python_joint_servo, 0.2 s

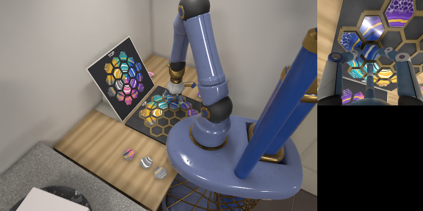R joints 46 26 -11 138 17 17 -142, 228 -254 55, 0 0 -100, 35 94 0, 46, tips 0 -31 147, 26 15 147, -26 15 146. Torso joints 579. Base. Camera 168 542 892, 12 -66 -74, -99 -17 -1
arm.servo_j([0.810, 0.454, -0.193, 2.410, 0.303, 0.295, -2.485])
arm.gripper.move(0.046)
arm.move_thumb(0.000, -0.031, 0.147)
arm.move_index(0.026, 0.015, 0.147)
arm.move_middle(-0.026, 0.015, 0.146)
torso.move(0.579)
base.move(0.000, 0.000, 0.000)

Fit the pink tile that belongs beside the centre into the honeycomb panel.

arm.servo_j([0.818, 0.459, -0.228, 2.317, 0.275, 0.393, -2.491])
arm.move_thumb(0.000, -0.032, 0.147)
arm.move_index(0.027, 0.016, 0.147)
arm.move_middle(-0.027, 0.016, 0.147)
